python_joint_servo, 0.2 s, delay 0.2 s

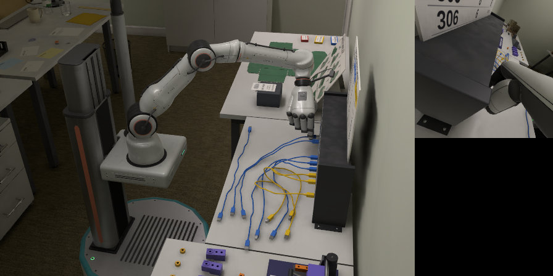R joints -24 38 67 -69 103 93, 725 130 95, 18 0 -98, -3 -100 0, 0, tips 21 50 176, 23 79 178, 10 64 90, -14 61 80, -31 60 72. Torso joints 356. Base. Camera 745 -1514 1144, -22 81 -55, 97 24 -3
arm.servo_j([-0.413, 0.671, 1.162, -1.211, 1.803, 1.629])
arm.gripper.move(0.000)
arm.move_thumb(0.021, 0.050, 0.176)
arm.move_index(0.023, 0.079, 0.178)
arm.move_middle(0.010, 0.064, 0.090)
arm.move_ring(-0.014, 0.061, 0.080)
arm.move_little(-0.031, 0.060, 0.072)
torso.move(0.356)
base.move(0.000, 0.000, 0.000)

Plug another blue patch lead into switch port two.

arm.servo_j([-0.412, 0.680, 1.148, -1.214, 1.805, 1.624])
arm.move_thumb(0.023, 0.071, 0.170)
arm.move_index(0.026, 0.061, 0.171)
arm.move_ring(-0.014, 0.061, 0.079)
